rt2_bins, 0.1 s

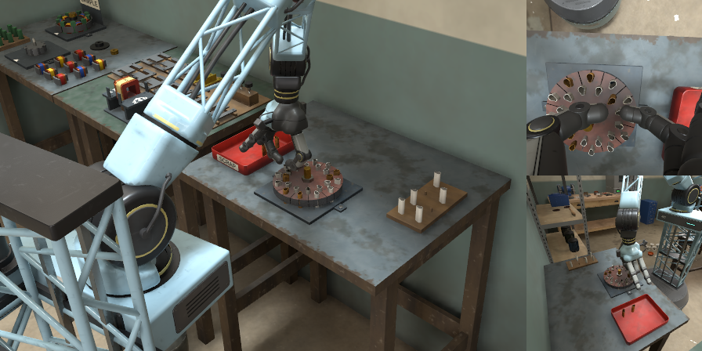R 686 126 907, -11 2 -99, 21 98 -1, 15, tips 0 -20 158, 30 123 159, 0 18 160, -30 124 157. Camera -485 -715 1814, 66 51 -54, 58 -81 -7

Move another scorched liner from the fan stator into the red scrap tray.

0 128 128 126 125 123 104 230 128 128 128 128 128 128 128 128 128 128 128 128
